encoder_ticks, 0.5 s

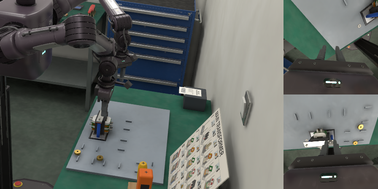R joints 116 17 -122 113 -59 14 3, 399 -44 138, 0 0 -100, 1 -100 0, 16. L joints 123 57 -131 121 -70 8 -74, 405 260 147, 0 0 -100, -68 -73 0, 31. Torso joints 740. Base. Camera 618 -1462 975, -5 89 -46, 99 11 12
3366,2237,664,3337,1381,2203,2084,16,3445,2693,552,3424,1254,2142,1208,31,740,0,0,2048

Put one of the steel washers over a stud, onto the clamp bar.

3365,2246,666,3373,1380,2187,2107,10,3446,2693,552,3424,1253,2142,1208,31,740,0,0,2048
